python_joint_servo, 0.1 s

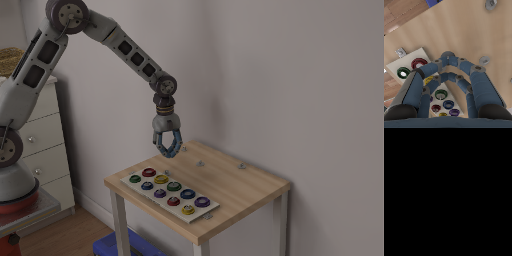R joints 18 31 109 0 39 5, 803 -159 868, 1 0 -100, 92 -39 1, 0, tips 19 -6 146, 18 8 146, -18 5 145, -18 -5 145. Torso joints 357. Base. Camera -122 -1353 1634, 60 69 -41, 74 -67 -5
arm.servo_j([0.307, 0.537, 1.905, 0.004, 0.687, 0.086])
arm.gripper.move(0.000)
arm.move_thumb(0.019, -0.006, 0.146)
arm.move_index(0.018, 0.008, 0.146)
arm.move_middle(-0.018, 0.005, 0.145)
arm.move_ring(-0.018, -0.005, 0.145)
torso.move(0.357)
base.move(0.000, 0.000, 0.000)

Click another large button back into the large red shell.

arm.servo_j([0.342, 0.464, 2.052, 0.002, 0.619, 0.053])
arm.move_thumb(0.019, 0.019, 0.130)
arm.move_index(0.018, -0.030, 0.119)
arm.move_middle(-0.018, -0.031, 0.119)
arm.move_ring(-0.018, 0.030, 0.120)
